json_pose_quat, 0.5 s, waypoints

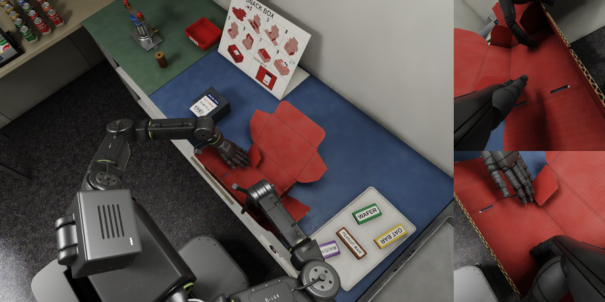R 397 -10 891, -54 3 -84, 80 33 -50, 81, tips 13 -7 103, 17 88 105, 3 88 106, -10 90 102, -24 88 86. L 461 191 863, -6 12 -99, -41 90 14, 25, tips 47 -87 62, 23 -120 81, 4 -128 85, -15 -122 82, -34 -105 70. Base. Camera 234 -277 1979, 20 40 -90, 75 -65 -12
{"right": {"position": [0.397, -0.010, 0.891], "rotation": [0.238, -0.558, -0.781, 0.149], "gripper": 0.081, "thumb": [0.013, -0.007, 0.103], "index": [0.017, 0.088, 0.105], "middle": [0.003, 0.088, 0.106], "ring": [-0.010, 0.090, 0.102], "little": [-0.024, 0.088, 0.086]}, "left": {"position": [0.461, 0.191, 0.863], "rotation": [0.017, 0.209, -0.975, -0.067], "gripper": 0.025, "thumb": [0.047, -0.087, 0.062], "index": [0.023, -0.120, 0.081], "middle": [0.004, -0.128, 0.085], "ring": [-0.015, -0.122, 0.082], "little": [-0.034, -0.105, 0.070]}, "base": [0.000, 0.000, 0.000]}

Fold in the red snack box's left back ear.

{"right": {"position": [0.394, -0.010, 0.884], "rotation": [0.255, -0.551, -0.778, 0.159], "gripper": 0.080, "thumb": [0.012, -0.005, 0.104], "index": [0.017, 0.090, 0.105], "middle": [0.004, 0.090, 0.106], "ring": [-0.010, 0.101, 0.098], "little": [-0.024, 0.088, 0.085]}, "left": {"position": [0.450, 0.207, 0.866], "rotation": [0.020, 0.222, -0.973, -0.061], "thumb": [0.046, -0.087, 0.062], "middle": [0.004, -0.129, 0.086], "ring": [-0.016, -0.121, 0.082]}}
